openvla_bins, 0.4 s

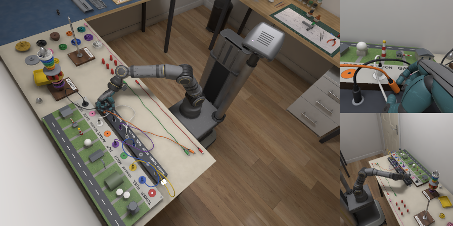R -322 -8 1078, 5 94 34, -94 16 -31, 13, tips 14 21 91, 14 58 92, 5 37 62. Base. Camera 987, 13 -53 -84

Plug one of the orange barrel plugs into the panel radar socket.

127 127 125 159 118 140 42 128 128 128 128 128 128 128 128 128 128 128 128
